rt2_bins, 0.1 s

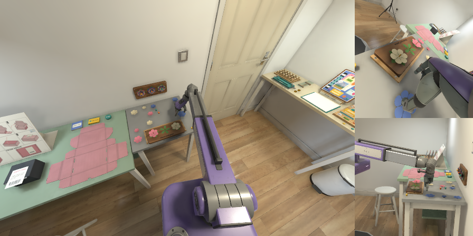R 694 34 63, 0 0 -100, -35 94 0, 45, tips 15 3 122, 15 91 122, 7 36 87, -9 31 78, -18 32 70. Base. Camera 32 159 816, 63 -10 -77, -15 -99 0

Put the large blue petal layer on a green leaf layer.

0 136 123 122 128 128 131 131 128 128 128 128 128 128 128 128 128 128 128 128 128 128 128 128 128 128
